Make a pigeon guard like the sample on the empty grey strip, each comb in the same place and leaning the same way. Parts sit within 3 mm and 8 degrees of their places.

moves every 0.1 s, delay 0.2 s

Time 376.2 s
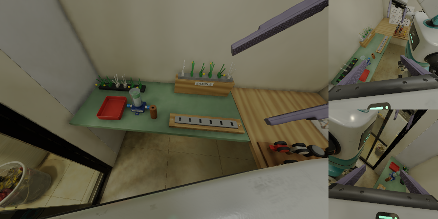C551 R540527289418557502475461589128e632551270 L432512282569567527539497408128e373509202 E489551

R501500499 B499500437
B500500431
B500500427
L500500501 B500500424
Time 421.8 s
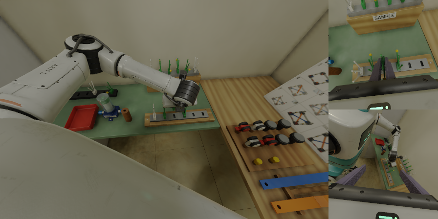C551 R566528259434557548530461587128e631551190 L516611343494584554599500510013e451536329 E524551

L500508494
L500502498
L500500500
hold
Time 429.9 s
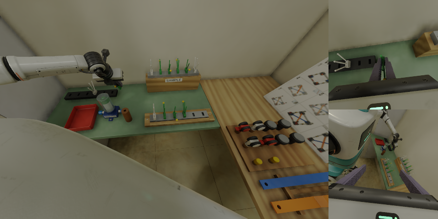C551 R566528259434557548530461587128e631552190 L438607386494584554599500511013e389531303 E524551

L552493489e530495526
L552493489e532496525
L552493489e535495524
L552494489e539495523
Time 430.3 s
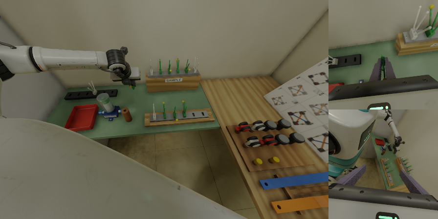C551 R566528259434557548530461587128e631551190 L461603381494584554599500511013e402529314 E524551

L552494490e542495521
L552495489
L552496488
L551497487
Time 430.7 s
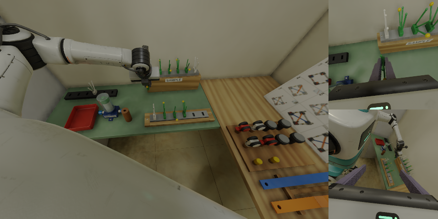C551 R566527259434557548530461587128e631551190 L485600377494584554599500511013e420527324 E524551

L551498486500501499500
L551500484e548499506
L550502482
L549503481
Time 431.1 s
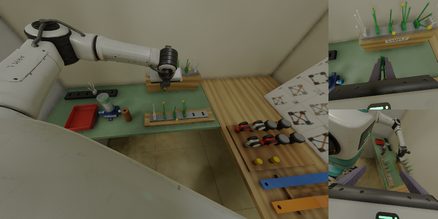C551 R566527259434557548530461587128e631551190 L508599371494584554599500510013e441527329 E524551

L548507478
L546511475
L541516472
L535521469
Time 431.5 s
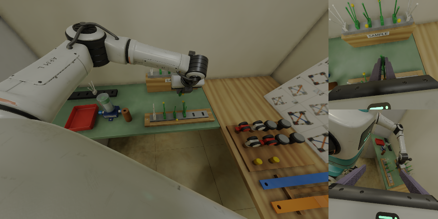C551 R566528259434557548530461587128e631551190 L530601362494584554599500510013e462530327 E524551

L524524469
L514525472
L508520479e514508494
L503514485
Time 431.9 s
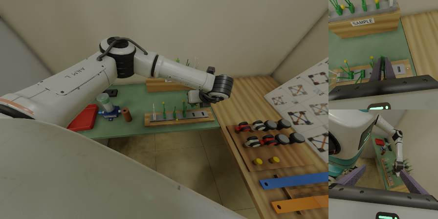C551 R566528259434557548530461587128e631551190 L543611348494584554599500510013e475537323 E524551

L500507493
L500502498
hold
hold
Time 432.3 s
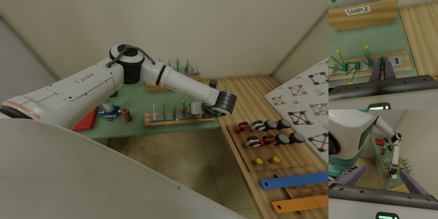C551 R566528259434557548530461587128e631551190 L544616343495584554599500510013e478538322 E524551

hold
L500501500
L500502500
L500504500
L500505501
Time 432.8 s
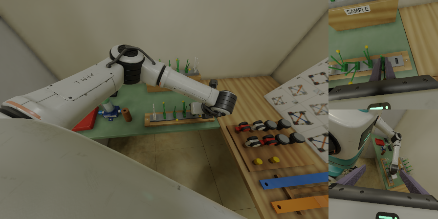C551 R566528259434557548530461587128e631551190 L544616343495584554599500510013e478538322 E524551

L500505501
L500505500
L500505500
L500505500
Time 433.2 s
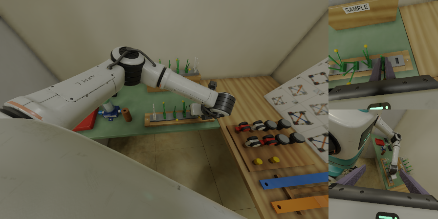C551 R566528259434557548530461587128e631551190 L544619343495584554599500510013e478540322 E524551

L500505500
L500505500
L500504500500500501521
hold
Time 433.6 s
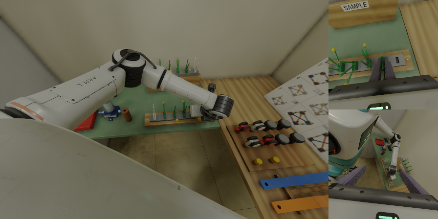C551 R566528259434557548530461587128e631551190 L544621343495584554599500510013e478541322 E524551

hold
hold
hold
hold
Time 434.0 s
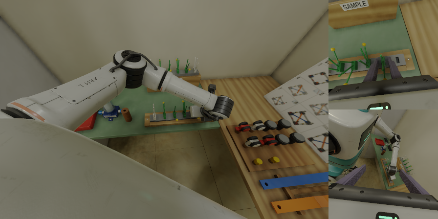C551 R566528259434557548530461587128e631551190 L544621343494584554599501510034e479541321 E524551

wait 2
L499487511
L498474523
L495467530
L490465532
L477468530
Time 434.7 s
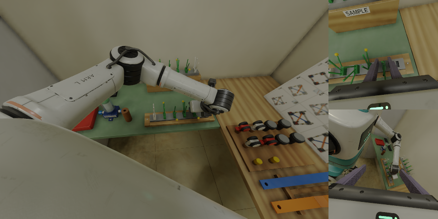C551 R566528259434557548530461587128e631551190 L544614350494584554600501510034e475536323 E524551

L463476524
L454484518
L450489513
L448493510
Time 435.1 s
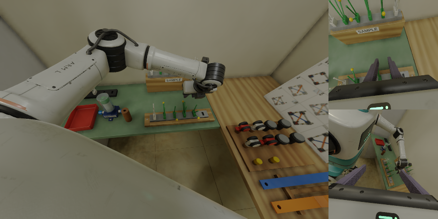C551 R566528259434557548530461587128e631552190 L531601362494584554600500510034e459529328 E524551

L447495508e449492500
L447497507e450493496
L448497506e448496492
L447499505e448498488
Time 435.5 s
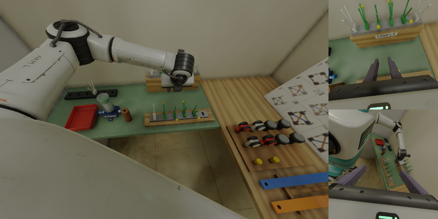C551 R566528259433557548530461587128e631552190 L508598366495584555600500510034e435526328 E524551

L447498505501499500500e449498484
L447500504
L447500504
L447501504
